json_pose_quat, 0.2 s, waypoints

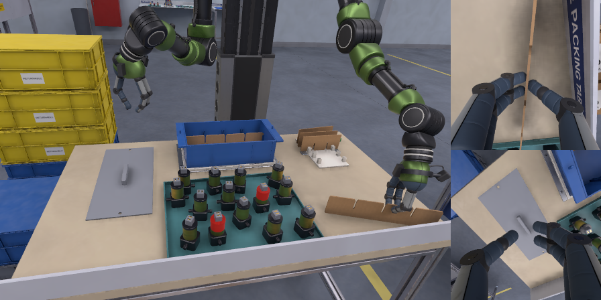R 343 -460 222, 0 0 -100, 45 89 0, 21, tips 0 -20 146, 12 18 146, -12 18 146. L 702 223 61, -7 3 -100, 93 -36 -8, 0, tips 0 10 145, 12 -7 147, -12 -7 147. Base. Camera 1173 -362 561, -83 19 -52, 19 98 5
{"right": {"position": [0.343, -0.460, 0.222], "rotation": [0.002, -0.229, -0.973, -0.001], "gripper": 0.021, "thumb": [0.000, -0.020, 0.146], "index": [0.012, 0.018, 0.146], "middle": [-0.012, 0.018, 0.146]}, "left": {"position": [0.702, 0.223, 0.061], "rotation": [0.033, -0.824, -0.565, 0.022], "gripper": 0.000, "thumb": [0.000, 0.010, 0.145], "index": [0.012, -0.007, 0.147], "middle": [-0.012, -0.007, 0.147]}, "base": [0.000, 0.000, 0.000]}

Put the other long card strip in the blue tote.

{"right": {"gripper": 0.022, "thumb": [0.000, -0.020, 0.145], "index": [0.012, 0.018, 0.147], "middle": [-0.012, 0.018, 0.147]}, "left": {"thumb": [0.000, -0.001, 0.139], "index": [0.012, 0.000, 0.143], "middle": [-0.012, 0.002, 0.142]}}
